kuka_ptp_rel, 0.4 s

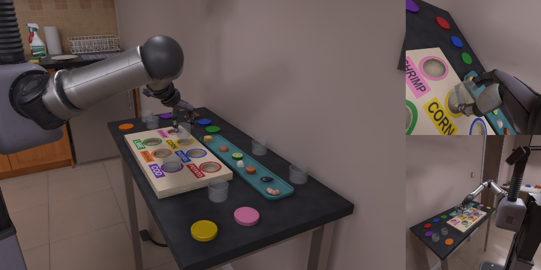R joints 122 46 50 122 60 60 -89, 492 -112 936, 0 0 -100, 99 -10 0, 43, tips 13 10 105, 20 67 105, 5 64 105, -9 35 47. Torso joints 757. Base. Camera -124 -900 1336, 61 69 -40, 74 -67 -2

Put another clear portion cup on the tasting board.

PTP_REL {A1 -0.31, A2 0.71, A3 -0.73, A4 0.57, A5 -1.40, A6 -0.40, A7 0.59}
GRIP(28.8)
